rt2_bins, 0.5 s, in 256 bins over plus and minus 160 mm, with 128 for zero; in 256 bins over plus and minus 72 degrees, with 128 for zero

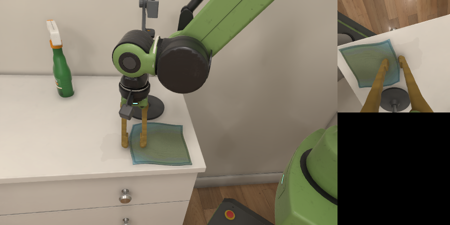R 525 268 18, -1 0 -100, 74 67 0, 30. Camera 221 599 491, 41 -66 -63, -80 -60 10

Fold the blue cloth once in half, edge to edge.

0 128 128 129 128 128 128 255
